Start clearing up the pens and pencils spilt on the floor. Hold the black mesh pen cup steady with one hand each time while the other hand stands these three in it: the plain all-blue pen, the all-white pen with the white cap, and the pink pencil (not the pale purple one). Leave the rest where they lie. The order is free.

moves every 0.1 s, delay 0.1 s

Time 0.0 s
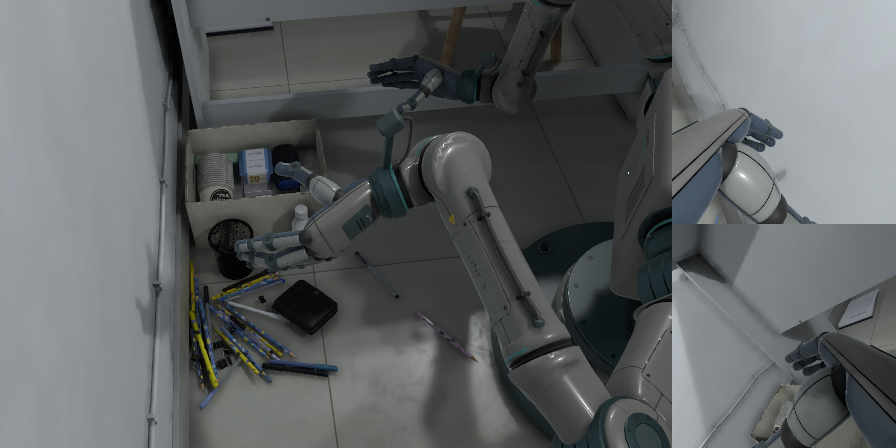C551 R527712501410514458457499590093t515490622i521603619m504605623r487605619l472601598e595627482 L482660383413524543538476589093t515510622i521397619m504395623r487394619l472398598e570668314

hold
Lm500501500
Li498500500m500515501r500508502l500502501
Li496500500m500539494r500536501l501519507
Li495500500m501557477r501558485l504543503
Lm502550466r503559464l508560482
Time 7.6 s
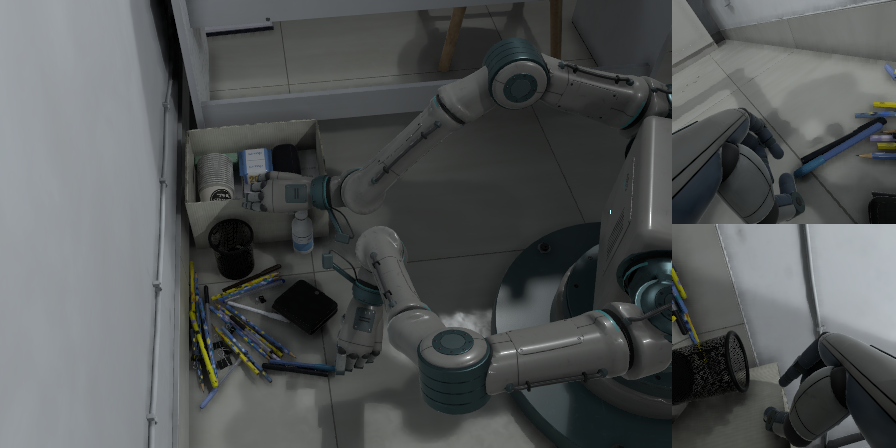C551 R465762473440565547420453463012t515526622i515569623m506536587r491532578l481532570e574683474 L504789404475597499510503599005t517469604i518435605m506464587r491469578l481468570e541709357

R492524495499503500500e493528501 L495520499499500499500
R493519495500503500500e495525500 L497515500
R495517496e496522502 L499512500
R496515497t500506500i501493499e498518502 L500508500
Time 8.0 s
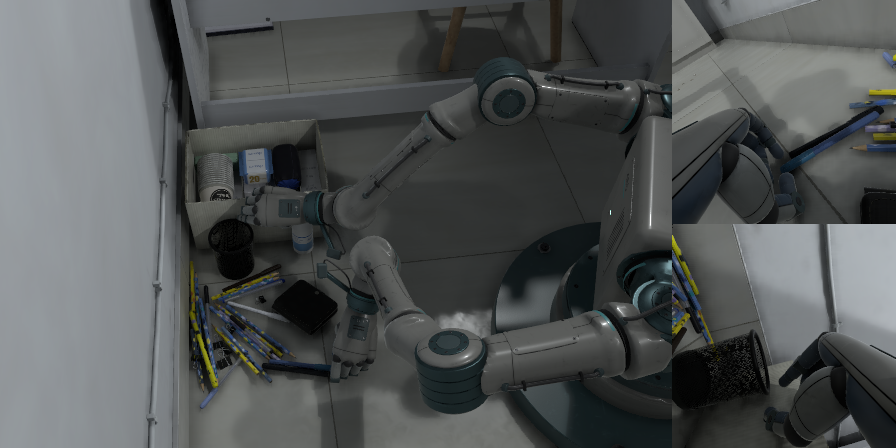C551 R461773470443566549418454468012t515526622i515569623m506536587r491532578l481532570e571695475 L502798404476597498510504599005t517469604i518435605m506464587r491469578l481468570e541713359

R496511498 L500504500
R497509497t500506500i501496500
R499504499t500505500
Rt500505500i500501500
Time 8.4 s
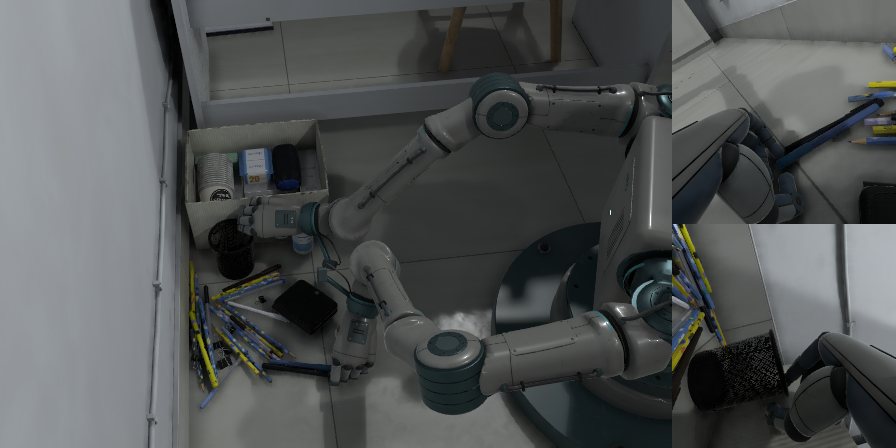C551 R460776470443566549418453468003t515532622i516563622m506536587r491532578l481532570e571699475 L502799404476597498510504599005t517469603i518435605m506464587r491469578l481468570e541714360

Rt500504500i500496500
Rt499504500
Rt499505500i500495499
Rt500505500i501495499
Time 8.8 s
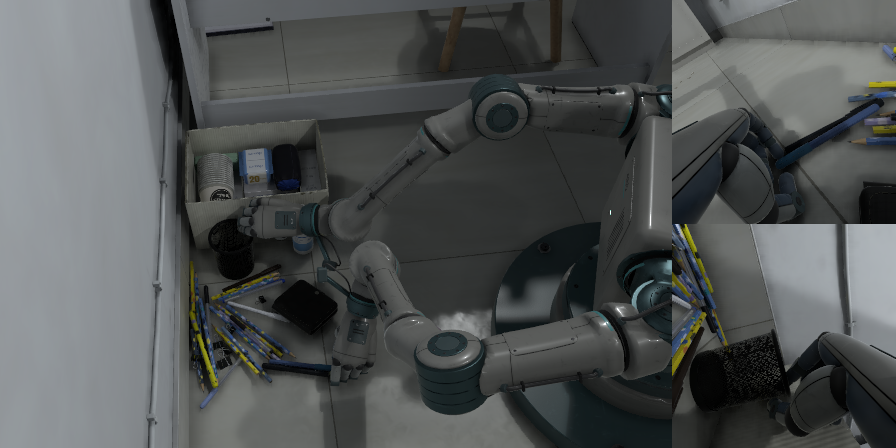C551 R460776470443566549418453468000t515537622i516560622m506536587r491532578l481532570e571699475 L502799404476597498510504599005t517469603i518435605m506464587r491469578l481468570e541714360

Rt500505500
Rt500505500i500499500
Rt500504498i500498500m500499498r500499498l501500499
Rm500498496r500499496l501500498 L499502499
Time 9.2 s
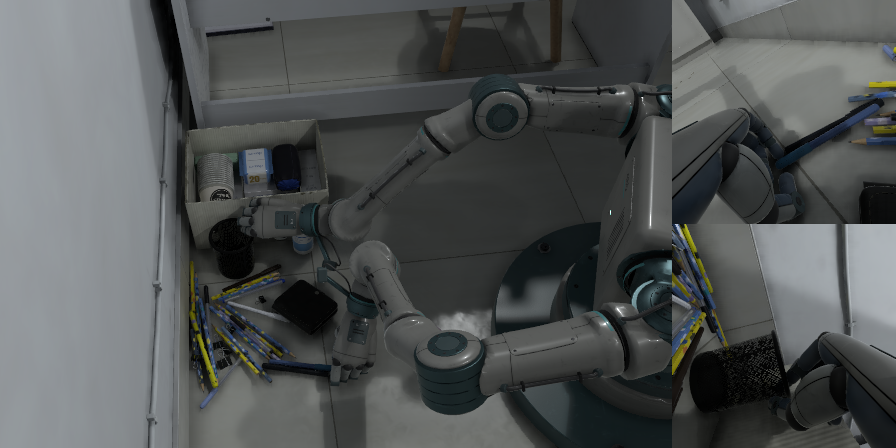C551 R460776470443566549418453468000t515539623i517557621m506537587r491531578l481532570e571699475 L502799404476597498510504599005t517469603i518435605m506464587r491469578l481468570e541714360

Rt501506497i501496499l501500497 L498503498
Rm500498496r500499496l501500497 L499504497
Rm501498496 L499503498500500500500t501501501
Ri500497499 Lt501501502
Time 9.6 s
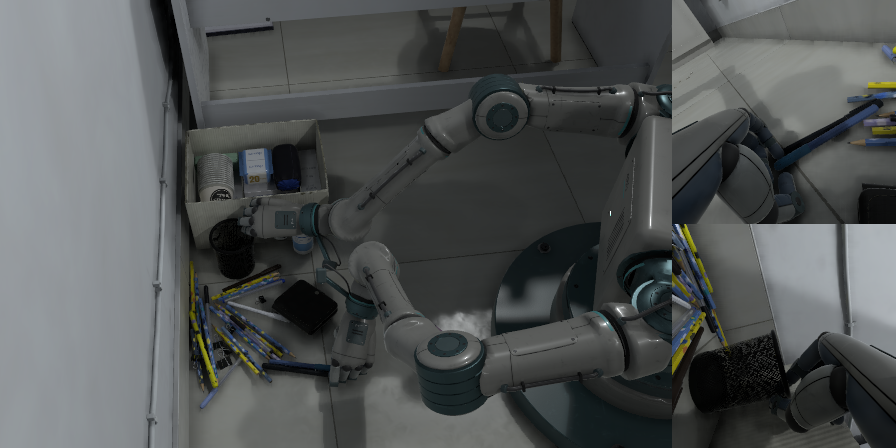C551 R460776470443566549418453468000t515540622i517556621m506536585r491530574l482532567e571699475 L501799403476597499510504599005t517469603i518435605m506464587r491469578l481468570e541714359

Rm500499497r500500498
hold
L500503498t501502502
L499502497t501498502i500503500
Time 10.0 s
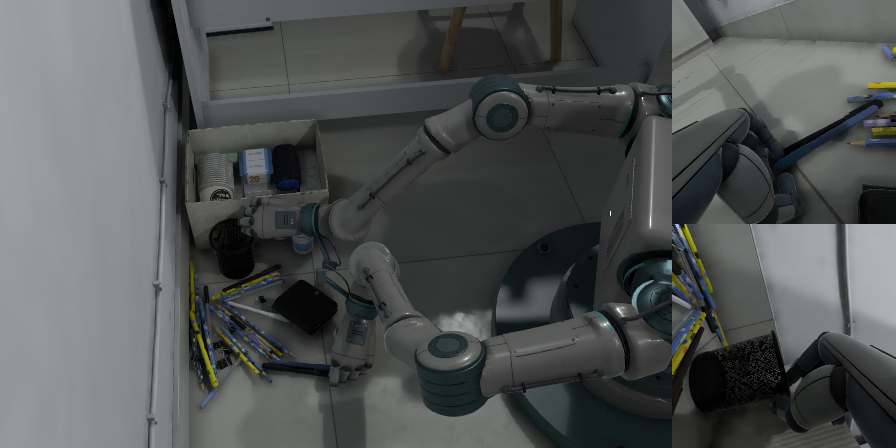C551 R460776470443566549418453468000t515540622i517556621m506536583r491530573l482532566e571699475 L501799403476597499510503599005t517469603i518435605m506464587r491469578l481468570e541714359

Lt501496501i501505499
hold
Lt501495500i501505499
Li500504499
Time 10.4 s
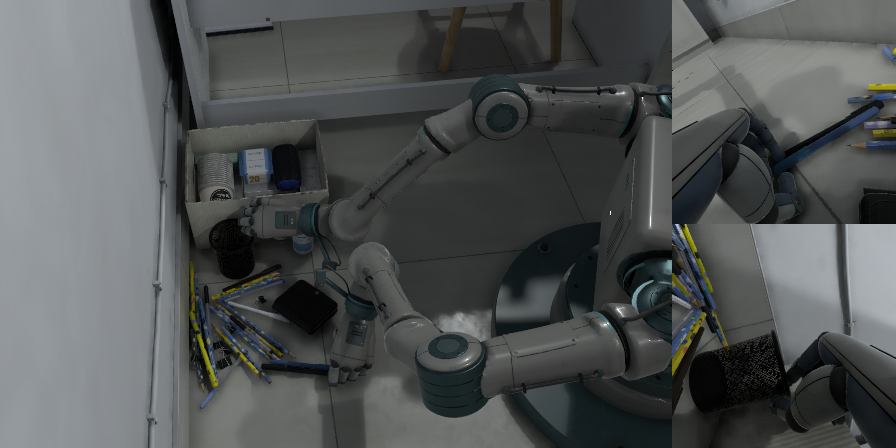C551 R460776470443566549418453468000t515540622i517556621m506535582r491530573l482532566e571699475 L501799403476597499510503599001t517468604i519439604m506464587r491469578l481468570e541714359

Lt500497500i500504499
Lt500502500i501504499
Li500502500
Lt500497499i500502499m500500499l501500500
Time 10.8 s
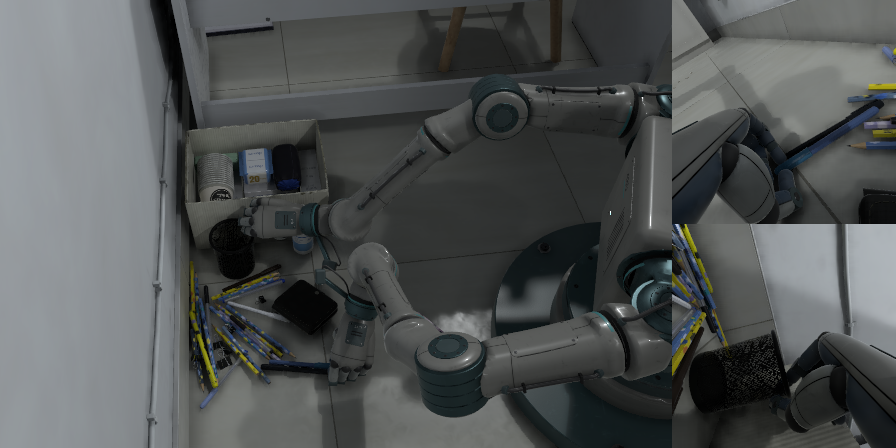C551 R460776470443566549418453468000t515540622i517556621m506535582r491530573l482532566e571699475 L501799403476597499510504599000t518467603i520444603m506464587r491469578l481468570e541714359

Lt500493498i500504498m500502496r500501496l501500497
Lt501490497i502506496l502501496
L500499499m500502496r500501496
L500495499t500491496i501508495m500502496r500501496l502500496
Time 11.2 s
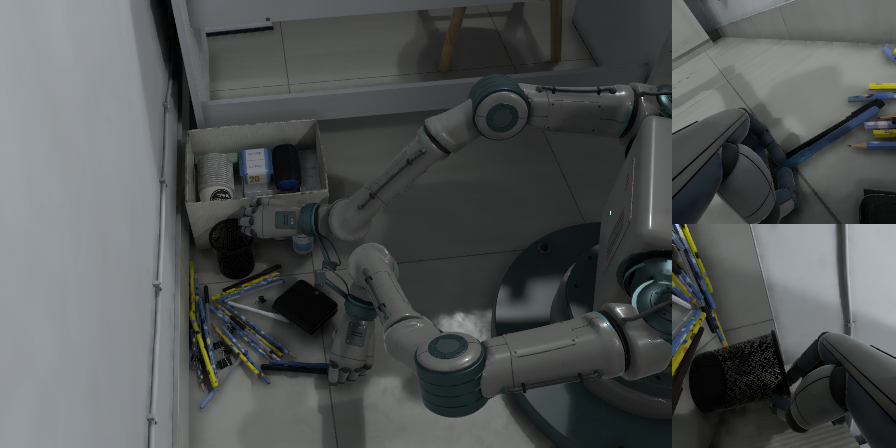C551 R460776470443566549418453468000t515540622i517556621m506535582r491530573l482532566e571699475 L501799403476597499510504599000t518464603i520445603m507466583r491469575l482469567e541714359

L500487500t500492496i500507496m500502496r500501496l502500496
L500478500t500495497i500505498m500501496r500501496l501500496
L495470499498502501500t501496497i501504498m500501496r500501496l501501496
L489464497495505501500m500501496r500501496
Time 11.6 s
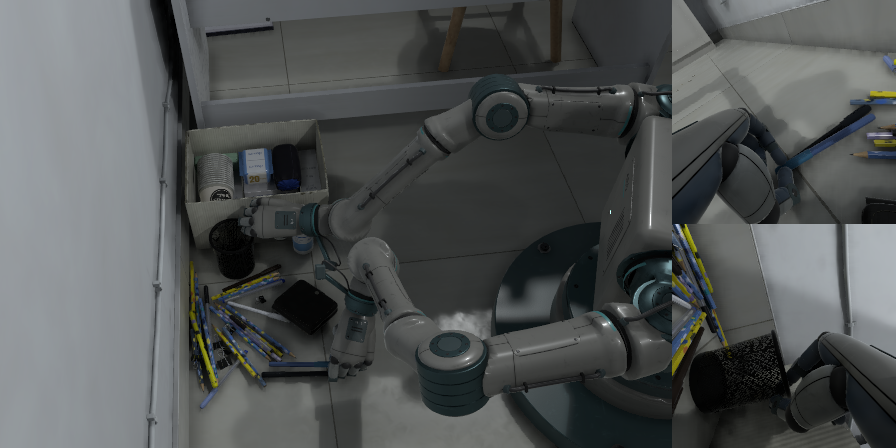C551 R460777470443566549418453468000t515540622i517556621m506535582r491530573l482532566e571699475 L500790402475597498511505599000t518463604i519445603m507467578r492471570l483469561e541708357

L481465496492509501500m500501496r500501496l500500498
L474471494490513501500t500496497i501505497m500500497r500500496
L470475495489514501500m500500497l500499499
L470475497488514501500m500499498r500500497e500486507
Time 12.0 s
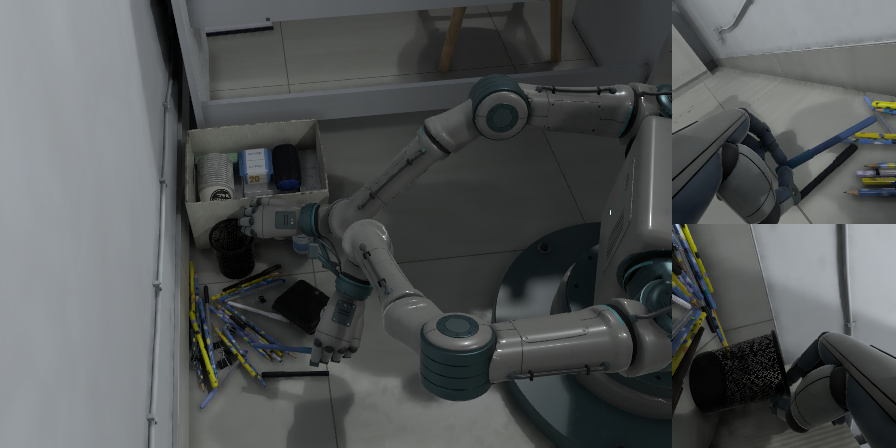C551 R460777470443566549418453468000t515540622i517556621m506535582r491530573l482532566e571699475 L490776400473596489528518594000t518463604i520445603m507468573r492471567l483469558e541697359

L471476499488515501500t500497498i500504498m500499498r500500497
L472478499489515501500t500496497i500505497l501500500
L472477501489515501500t500497497i501504497r500499498
L472478503489516501500t500496497l501500501
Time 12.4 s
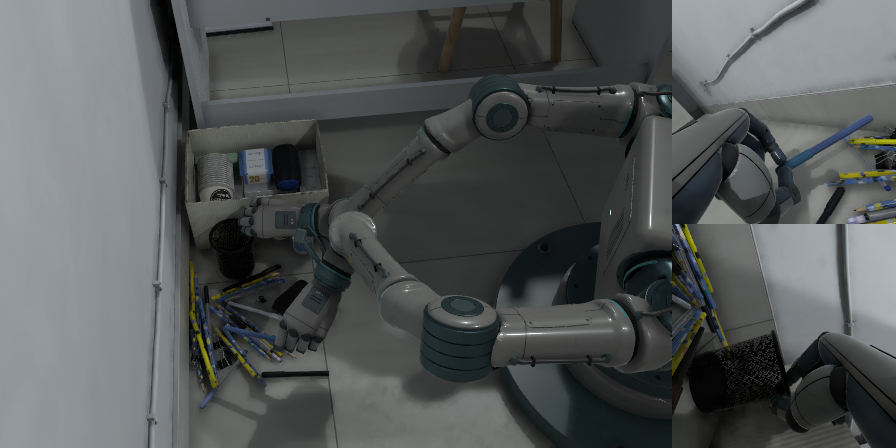C551 R460776470443566549418453468000t515540622i517556621m506535582r491530573l482532566e571699475 L478767399469593481546532583000t518463604i519445603m507467571r492471565l483469558e541692362

L474480505490516501500t500495497i501505497l501500501
L475482507490515501500t500494496i501506497m500500499l501500500
L475483508490516501500i501507496
L476484509491516500500t500493495i501508495r499500498
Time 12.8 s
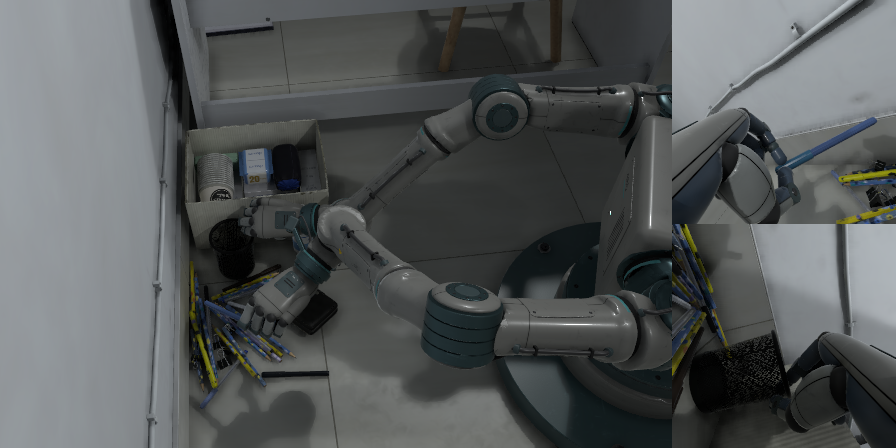C551 R460777470443566549418453468000t515540622i517556621m506535582r491530573l482532566e571699475 L466758402463589474563545563000t518463604i520445603m507467571r492471565l483469557e542689364

L477484511491516500500t501492494
L477485512491516500500e500501499
L479487513491516500500r500500498
L481489514492516500500
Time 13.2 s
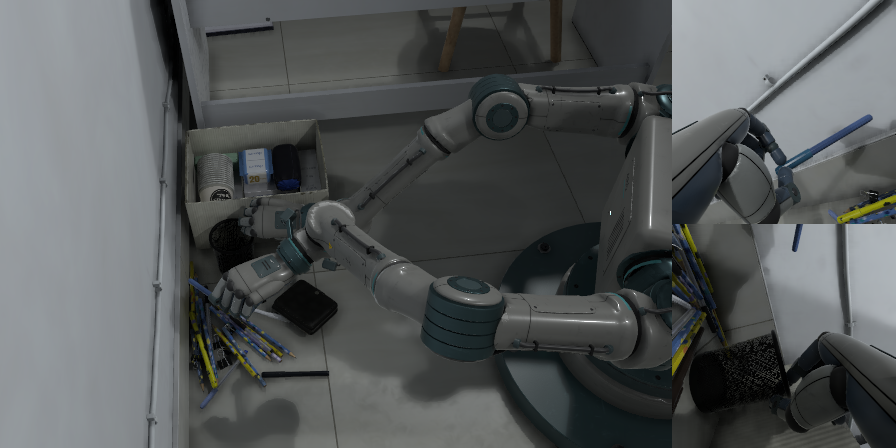C551 R460776470443566549418453468000t515540622i517556621m506535582r491530573l482532566e571699475 L455751407457585471576552539000t518463604i519445603m507467570r492471565l483469557e542689364

L482490516492517500500
L483491516492517500500
L484492517492517500500
L486493518492517500500
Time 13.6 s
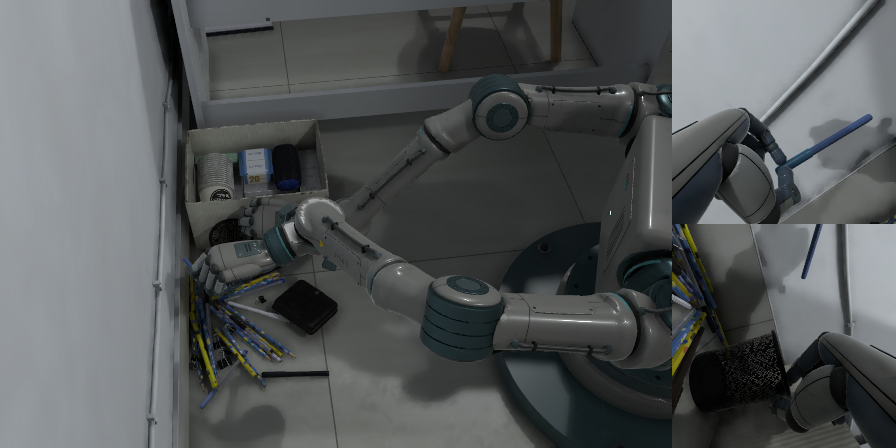C551 R460776470443566549418453468000t515540622i517556621m506535582r491530573l482532566e571699475 L447746414450582472583555511000t518463604i519445603m507467570r492471564l483469557e542689365

L487494519493517500500
L487495519493517500500
L489496519493517500500
L491496519493518500500e499505498
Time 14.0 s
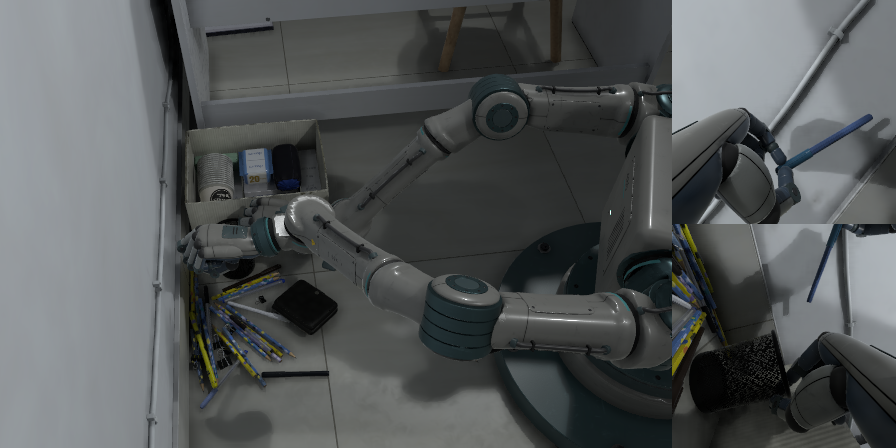C551 R460777470443566549418453468000t515540622i517556621m506535582r491530573l482532566e571699475 L441744422443579476582554483000t518463604i519445603m507467570r492471564l483469557e541690366

L492496519493518500500e499506498
L493497519493517500500
L495499520493517500500
L496499519493517500500
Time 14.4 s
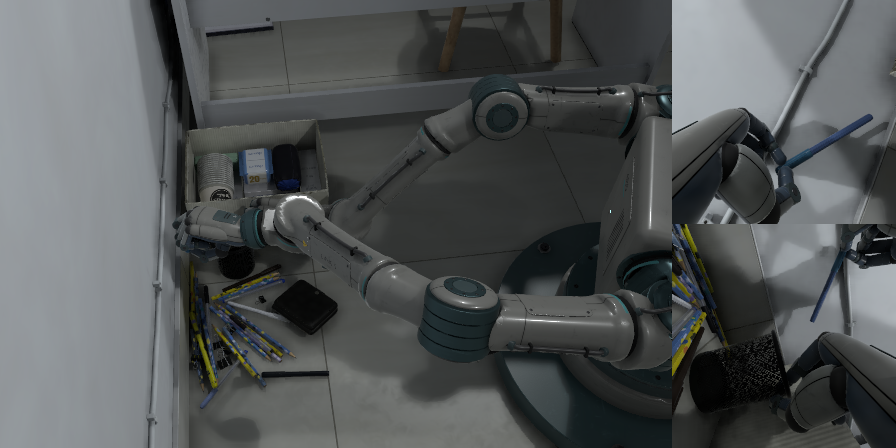C551 R460776470443566549418453468000t515540622i517556621m506535582r491530573l482532566e571699475 L437742432437576483572550452000t518463604i519445603m507467570r492471564l483469557e541691367

L498499519493517500500
L499500519494518500500
L499500518494518500500
L500501518493517500500
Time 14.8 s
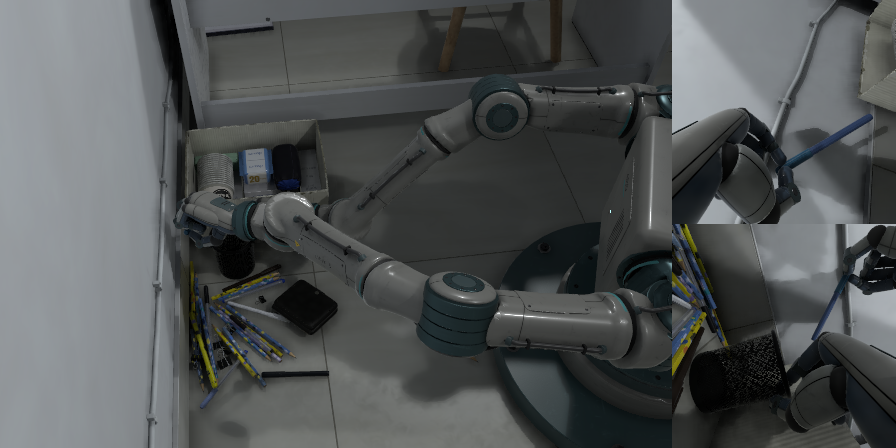C551 R460777470443566549418453468000t515540622i517556621m506535581r491530573l482532566e571699475 L437742441433574492556544430000t518463604i519445603m507467570r492471564l483469557e541691369

L501501518493517501500
L502502517493517501500
L504502516493518500500
L505501515494517500500
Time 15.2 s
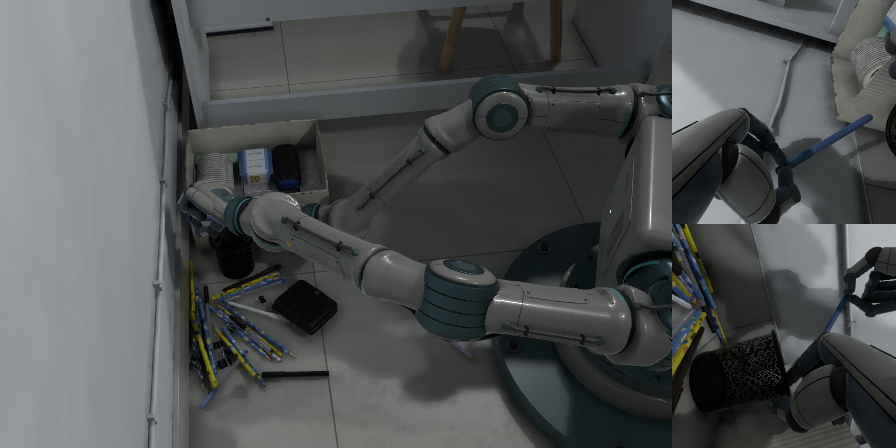C551 R460777470443566549418453468000t515540622i517556621m506535581r491530573l482532566e571699475 L437742448432573501538536415000t518463604i519445603m507467570r492471564l483469557e542688376

L506501514494517501500i501507496m500500499
L507502513493517501500
L507502511494515501500t500495496i501504498
L505502509496511500500i501505497
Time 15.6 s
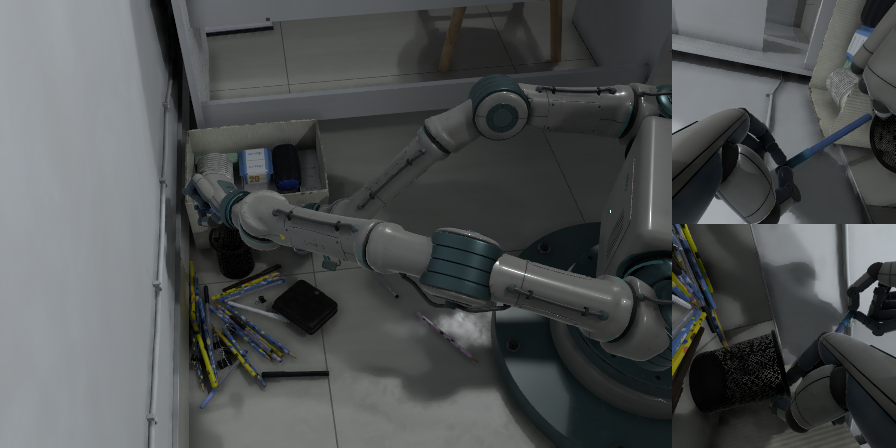C551 R460776470443566549418453468000t515540622i517556621m506535581r491530573l482532566e571699475 L440743455432572512511527404000t518462604i519444603m507467570r492471564l483469557e543686384

L503502505497506500500t500496497i501504498m500500501l500500501
L501501502499503500500r499500499
L500500500m500500502l501500502
hold
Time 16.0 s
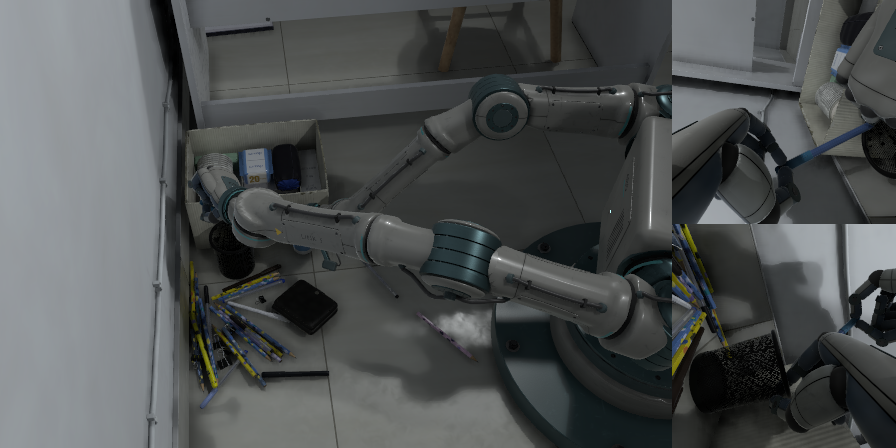C551 R460777470443566549418453468000t515540622i517556621m506535581r491530573l482532566e571699475 L441743457433573515505525403000t518462604i520445604m507467571r492471564l483469557e543687386

hold
L500510502497500501500
L500521503495500502500
L500527504494500502500
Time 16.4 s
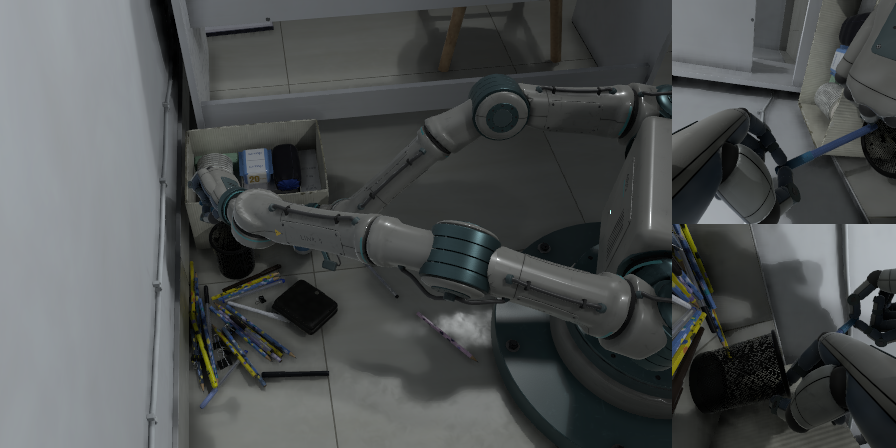C551 R460776470443566549418453468000t515540622i517556621m506535581r491530573l482532566e571699475 L441746457432572513505522403000t518462604i520444604m507467572r492471565l483469557e543689388

L500525504493500503500
L500525505493500503500
L500524504494499502500
L500525504494499502500
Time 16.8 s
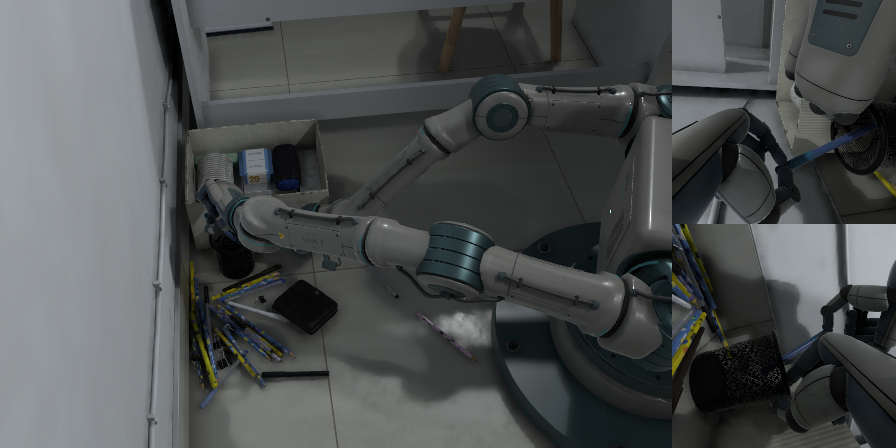C551 R460777470443566549418453468000t515540622i517556621m506535581r491530573l482532566e571699475 L441759459429571505505512401000t518462604i520444604m507467572r492471565l483469557e543696392

L500524503493500503500
L500520503494500502500
L500515503496500501500t500497498i500503498m500500501r500499500l500500502
L500508502t500499499i500501499m500500501r500499500l500500501
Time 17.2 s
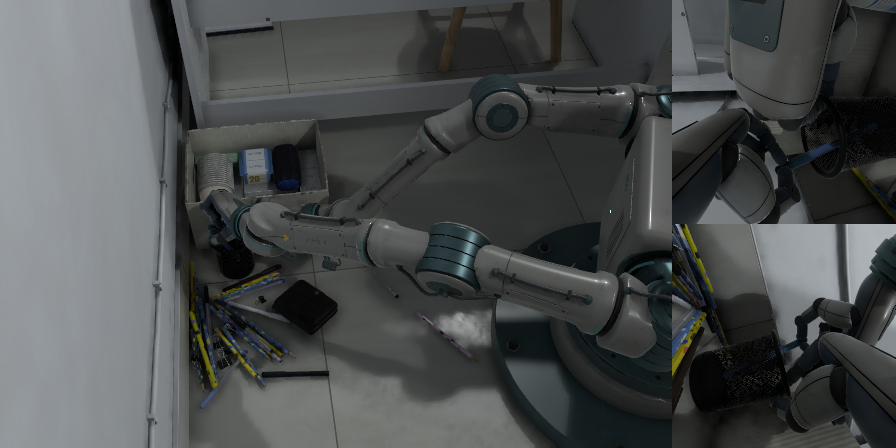C551 R460776470443566549418453468000t515540622i517556621m506535581r491530573l482532566e571699475 L441768460427569499504503400000t518462604i519444604m507467572r492471565l483469558e545703397

Lt500501500i500499500m500500499r500500499l500500499
Lt500504501i500497501m500500499r500501499l501500499
Lt500506500i500495501
Lt500506500i499491502m500498505r500500505l500500506
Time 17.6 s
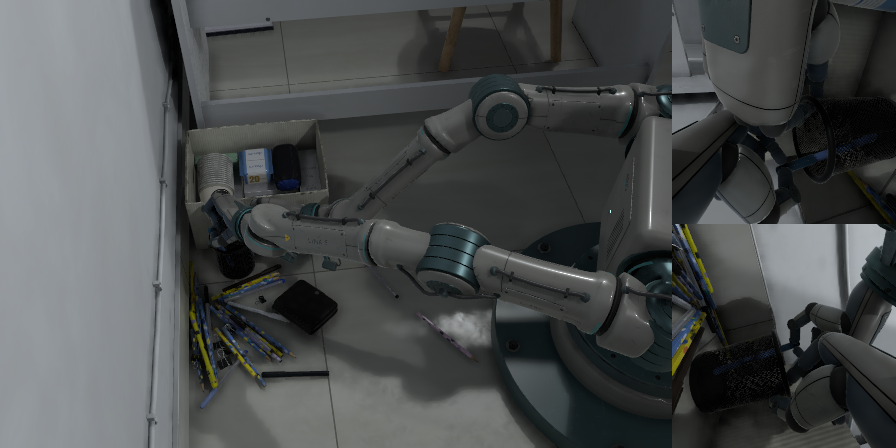C551 R460777470443566549418453468000t515540622i517556621m506535581r491530573l482532566e571699475 L441768460427569499504503400000t518465605i519442604m507467572r492471565l483469557e545703398

Li499493501m500498509r500501506
Li499496500m500498509r499498508l500499509
Lm499498508r499498506l500499505
Lm499498507r499498505
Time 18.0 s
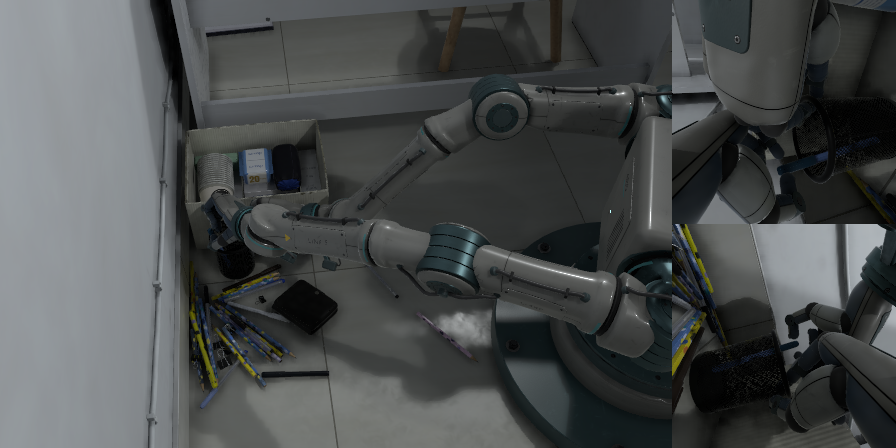C551 R460777470443566549418453468000t515540622i517556621m506535581r491530573l482532566e571699475 L441768460427569499504503400005t518470604i518434605m507465582r491470574l482469566e545703398

Lm500499503r500499503l500499502
Lm500499502r500499503l500499502
Lm500500502l500499504
L501499499
L503492497m500500501
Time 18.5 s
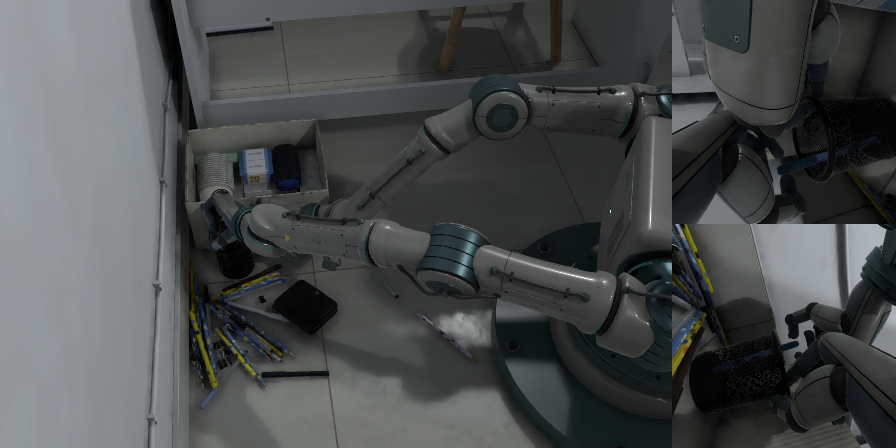C551 R460777470443566549418453468000t515540622i517556621m506535581r491530573l482532566e571699475 L441768460427569499504503400006t518470604i518434605m506464586r491469578l482468569e545703397

L506484493
L510481485500500497500e499464485
L511486476500501493500
L510500466500501489500t500497499i500503499m500500499r500500498
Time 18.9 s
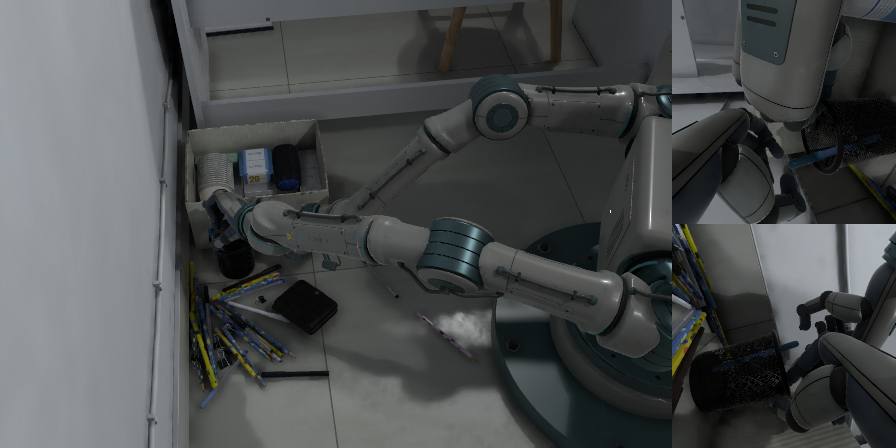C551 R460776470443566549418453468000t515540622i517556621m506535581r491530573l482532566e571699475 L444762455429571499504503400006t518470604i518434605m506464587r491469578l482468570e544689391

L509517461501500485500t500499500i500501500m500499500r500500499
L511524463501501483500t500496499i501504499m500500499r500500498l501500500
L514527469501501483500t500501500i500501500m500500501r500501500l500500501
L518530477501501483500t500498499i500503499m500501499r500501499l501500500
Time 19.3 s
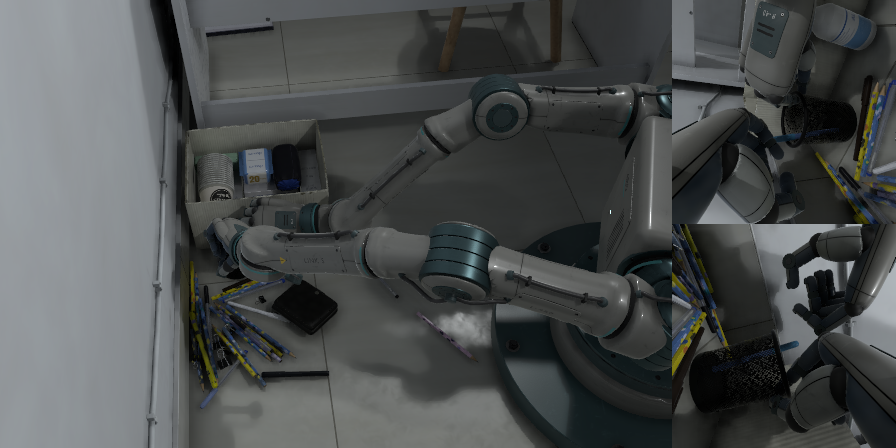C551 R460776470443566549418453468000t515540622i517556621m506535581r491530573l482532566e571699475 L449769439446584501504503400002t518467604i519437604m506464586r491469578l482468570e542689384

L522533483500501483500t499501500i499499500m500500501r500500501l500500501
L526533490500501483500r500499500
L528533496501500484500t500501501
L524528500501500487500r500500499
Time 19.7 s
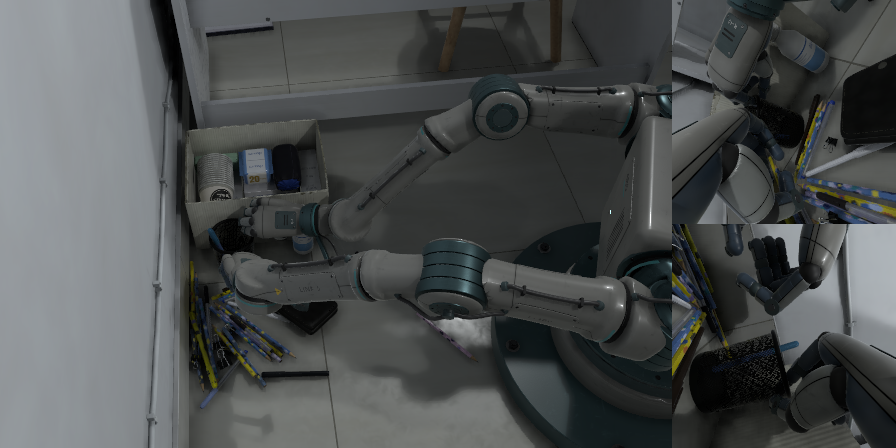C551 R460776470443566549418453468000t515540622i517556621m506535581r491530573l482532566e571699475 L462786433472596502503503400003t517468604i518437604m506464587r491468579l482468570e541695382

L517520501500500490500
L509511501500500494500
hold
hold
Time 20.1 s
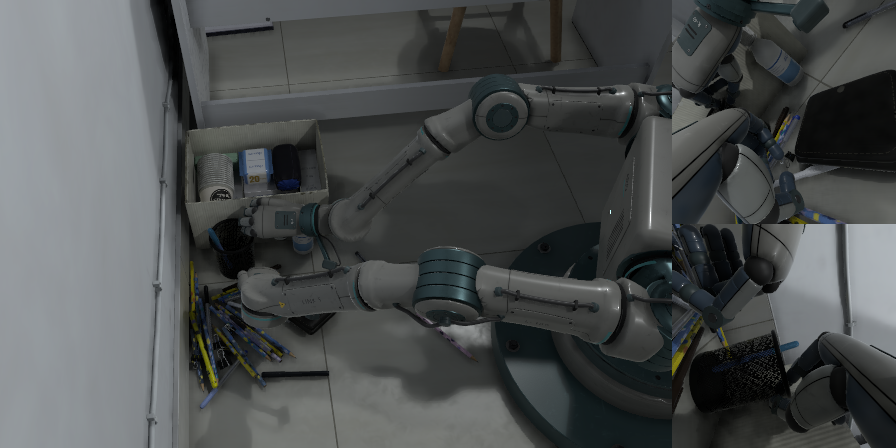C551 R460777470443566549418453468000t515540622i517556621m506535581r491530573l482532566e571699475 L468792433481598502504503400003t518468604i518436604m506464587r491468578l482468570e541698383

L500499500
hold
L500501500
L500509500
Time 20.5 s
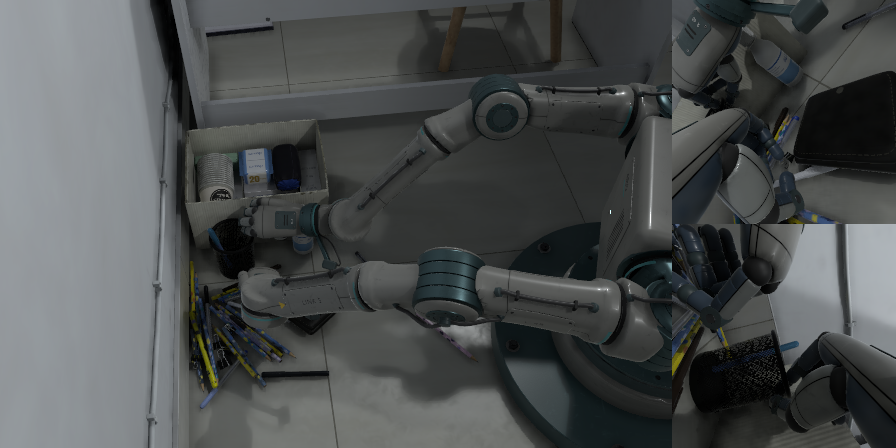C551 R460776470443566549418453468000t515540622i517556621m506535581r491530573l482532566e571699475 L468791433481598502504503400003t518468604i518436604m506464587r491468578l482468570e541698383

L500516500500499500500
L500518500
L500514500
L504509499500502500500e500504502
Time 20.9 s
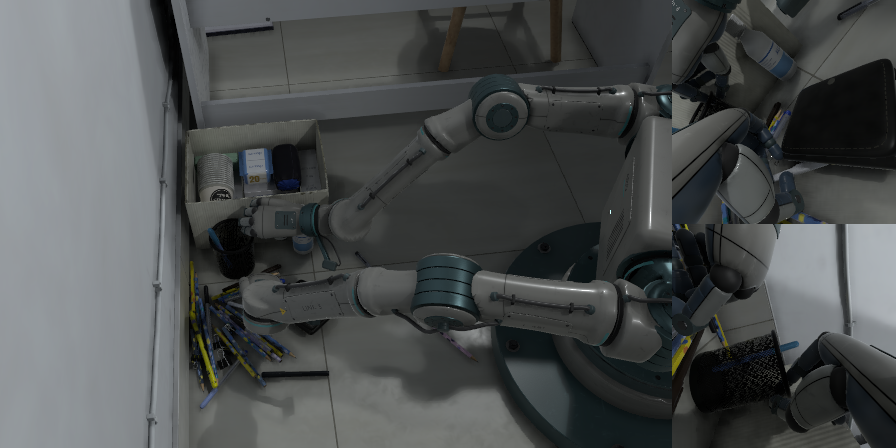C551 R460777470443566549418453468000t515540622i517556621m506535581r491530573l482532566e571699475 L468798433482598502504503400003t518468604i518436604m506464587r491468578l482468570e541704384

L507502498500504500500
L511501496500506500500
L513501495500507499500
L514502495500508499500
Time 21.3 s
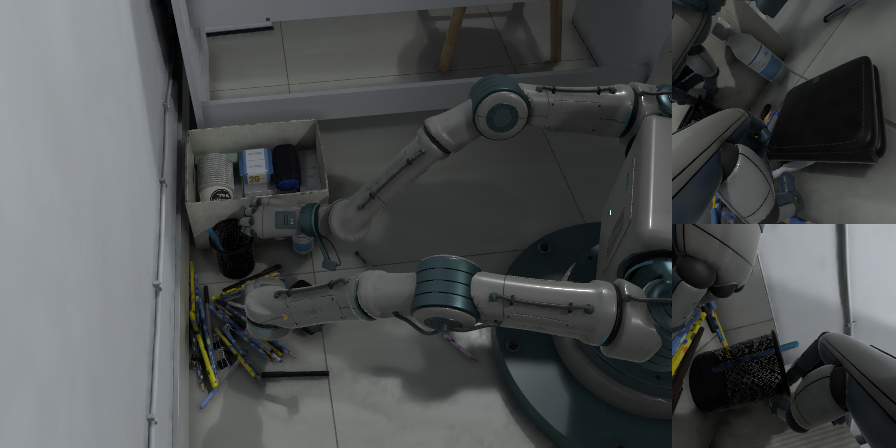C551 R460776470443566549418453468000t515540622i517556621m506535581r491530573l482532566e571699475 L472799432482598504496503400003t518468604i518436604m506464587r491468578l482468570e541702382

L513502495500508499500i500500501
L507503497
L501503499
L499504499
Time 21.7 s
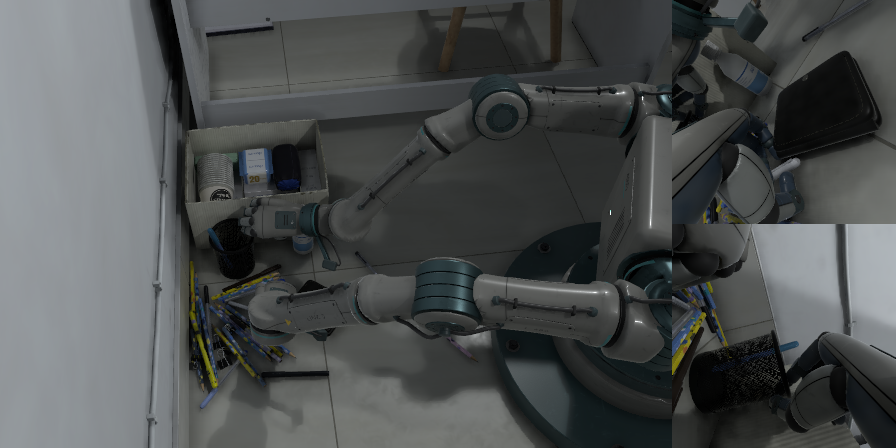C551 R460776470443566549418453468000t515540622i517556621m506535581r491530573l482532566e571699475 L475799431483598505489504401003t518468604i518436604m506464587r491468578l482468570e540701381

Li500500501
hold
hold
L501503499t499500500
L502502498t499495500i500504500
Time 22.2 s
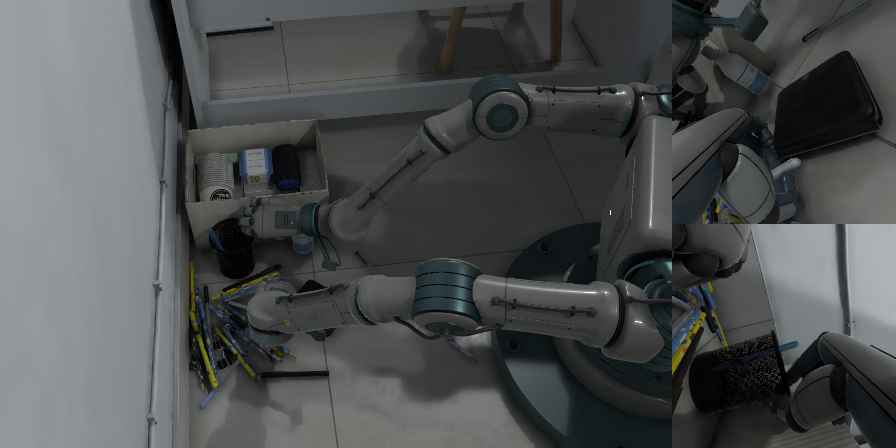C551 R460776470443566549418453468000t515540622i517556621m506535581r491530573l482532566e571699475 L475799431483598506489504401003t518468604i518437604m506464587r491468578l482468570e540701381

L502502498t500495500
Li501505499
Li501505499
Lt500503500i501505499
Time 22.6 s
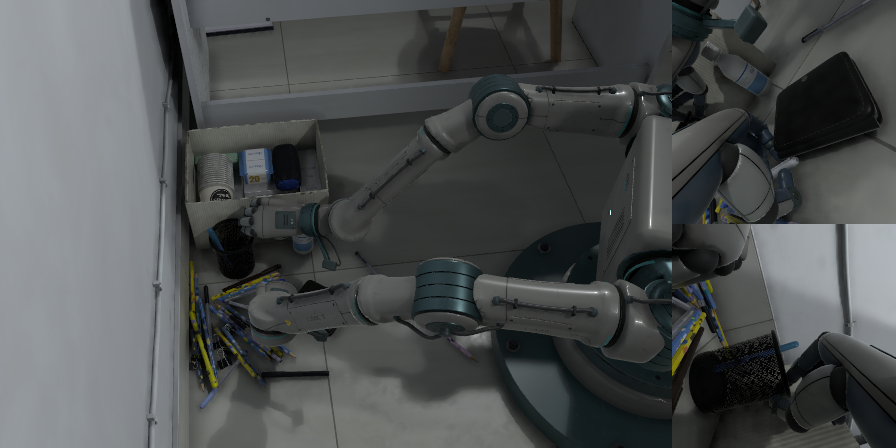C551 R460776470443566549418453468000t515540622i517556621m506535581r491530573l482532566e571699475 L475799430483598505489504401000t517463604i519440604m506464587r491468578l482468570e540700380

Li501505499
Li500505499
Li500504499
Lt500498499i500501499m500500499
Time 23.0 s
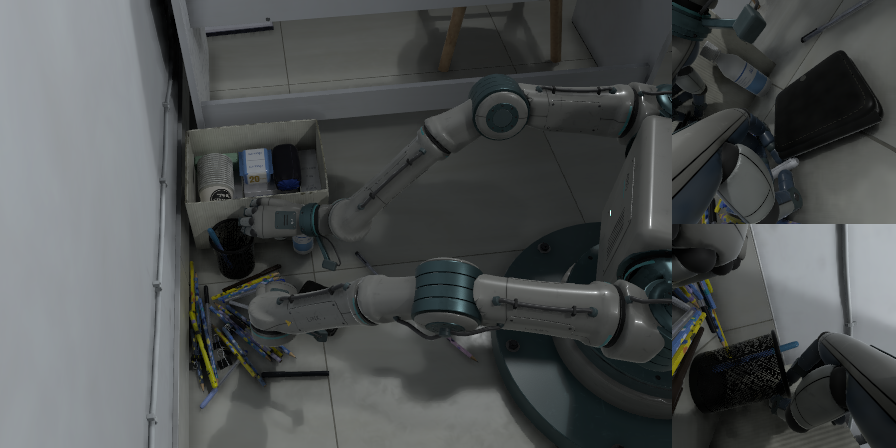C551 R460776470443566549418453468000t515540622i517556621m506535581r491530573l482532566e571699475 L475799430483598505489503401000t517466604i519445603m506464587r491468578l482468570e540700380

Lt501494498i501503498m500501496r500501496l501500498
Lt501491496i501506496m500502496l502501496
Li501507496m500502496r500501496
Lt501492496i502508495m500502496r500501496l502500496
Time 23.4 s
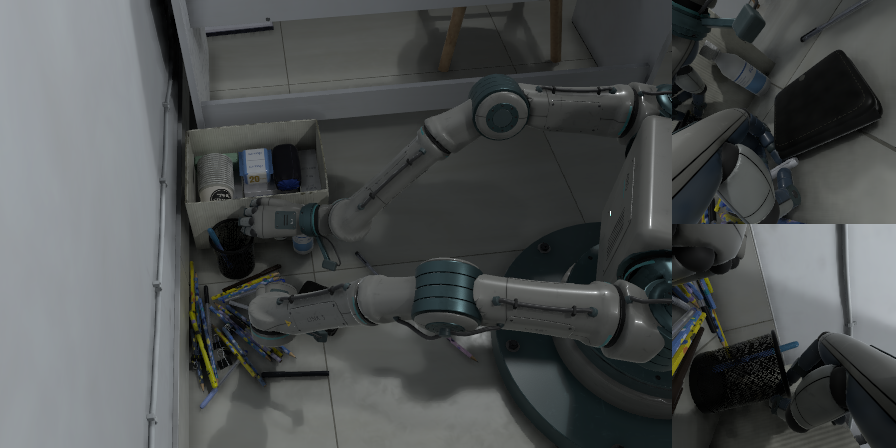C551 R460776470443566549418453468000t515540622i517556621m506535581r491530573l482532566e571699475 L475799430483598505489503401000t517463603i519445603m506465584r491469575l483469567e540700380

L500498501i502509495m500502496r500501496l501501496
L500493501m500501496r500501496l501501496
R500500499 L500484500t501494497i501507496m500501496r500501496l501501496
L500476500t500497498i501504497m500501496r500501496l501500497
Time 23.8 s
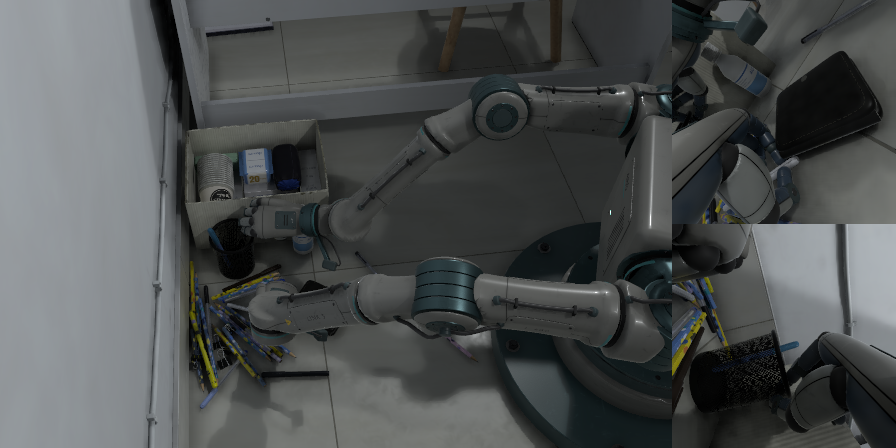C551 R460777470443566549418453468000t515540622i517556621m506535581r491530573l482532566e571699474 L475797430483598505489503401000t518462604i519446603m507467579r492470571l483470562e541697380

R500500500 L499470501502497497500t500498498m500501496r500501496
L499468501505494493500m500500496r500501496l500499499
L499474501507492490500i501504498l500499499
L499480503508490488500r500500497
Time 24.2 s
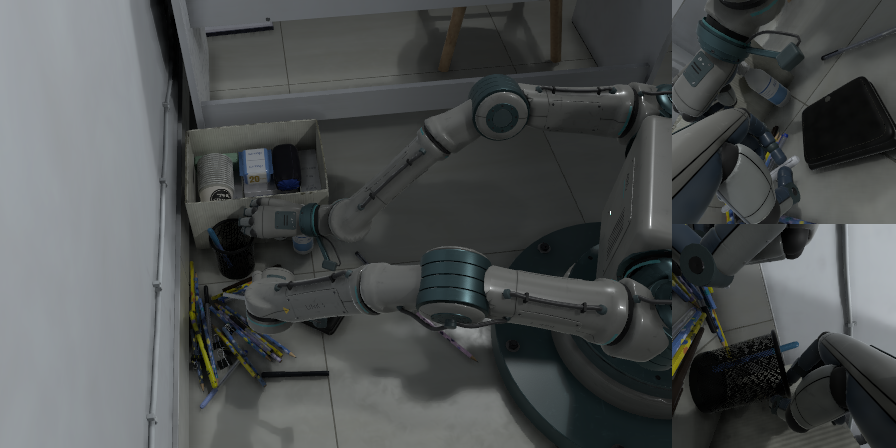C551 R460776470443566549418453468000t515540622i517556621m506535581r491530573l482532566e571699474 L475784431489599509496509400000t518462604i520445603m507468574r492472568l483470559e541690377

L499485503508489488500
L498486503509488488500
L496486503509488488500
L496485503509489488500
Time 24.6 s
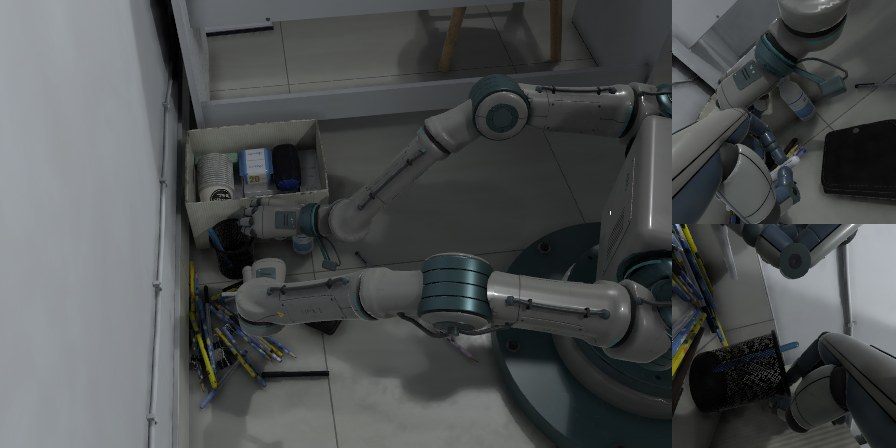C551 R460777470443566549418453468000t515540622i517556621m506535581r491530573l482532566e571699475 L475777432505598521516520403000t518462604i520445603m507467573r492471566l483469558e541690374

L496485504509489488500
L494486504509489488500e501502499
L494486504508489488500e500502499
L494485505508489488500e500502496
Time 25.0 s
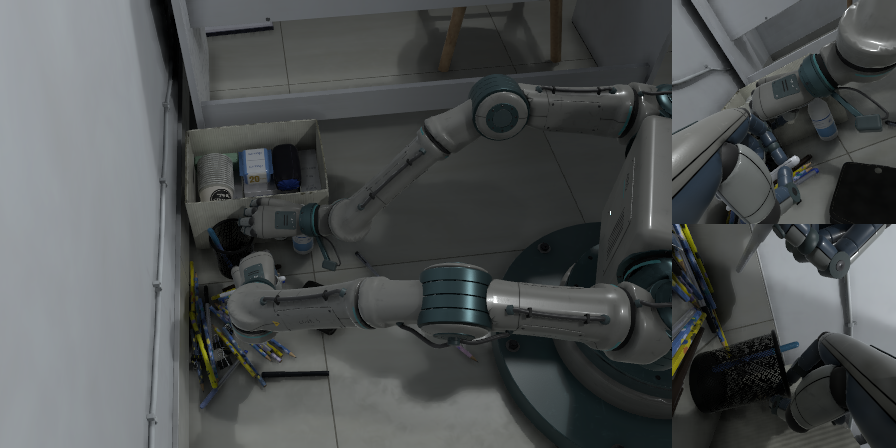C551 R460777470443566549418453468000t515540622i517556621m506535581r491530573l482532566e571699475 L473770435518592535536527411000t518462604i520445603m507467573r492471566l483469558e541691373

L493485504509488488500e500501496
L493485505509489488500e500502496
L492485505509489488500
L491486505509488488500
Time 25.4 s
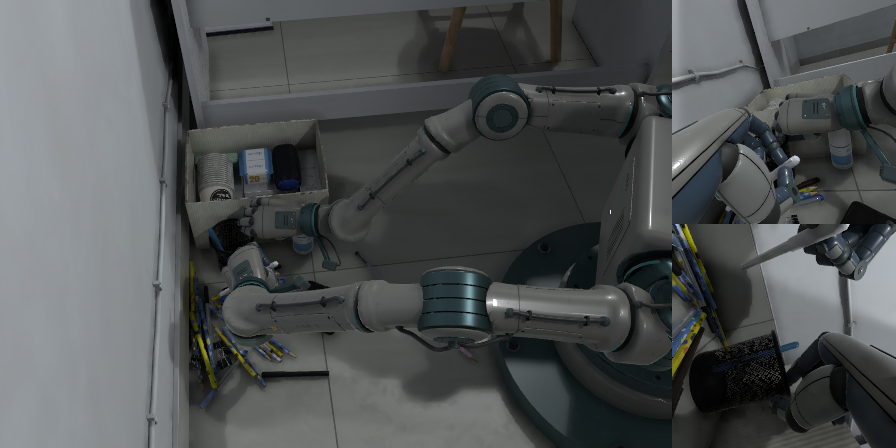C551 R460776470443566549418453468000t515540622i517556621m506535581r491530573l482532566e571699475 L471763438527582550556529423000t518462604i520445603m507467573r492471566l483469558e541692371

L491486505509488488500
L491487506508489488500
L490488506509489488500
L491488506509489489500
